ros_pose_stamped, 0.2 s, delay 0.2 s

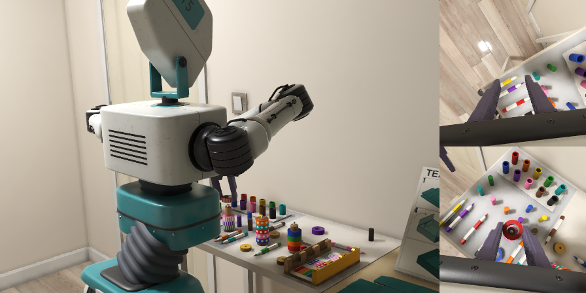R 397 154 125, 44 25 -86, 50 -87 0, 41. L 400 371 126, -1 0 -100, 92 -39 -1, 52. Base. Camera -676 -1018 618, 65 73 -20, 74 -67 -4
right_pose: {position: {x: 0.3974, y: 0.1541, z: 0.1253}, orientation: {x: -0.932, y: -0.251, z: -0.251, w: 0.066}}
right_gripper: {position: 0.0406}
left_pose: {position: {x: 0.3995, y: 0.3706, z: 0.1265}, orientation: {x: -0.832, y: -0.554, z: 0.003, w: 0.002}}
left_gripper: {position: 0.0522}
base: {forward: 0.0000, left: 0.0000, turn_left: 0.000}

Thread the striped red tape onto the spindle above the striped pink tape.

right_pose: {position: {x: 0.3975, y: 0.1542, z: 0.1029}, orientation: {x: -0.934, y: -0.249, z: -0.247, w: 0.070}}
right_gripper: {position: 0.0377}
left_pose: {position: {x: 0.3993, y: 0.3705, z: 0.1265}, orientation: {x: -0.832, y: -0.554, z: 0.003, w: 0.002}}
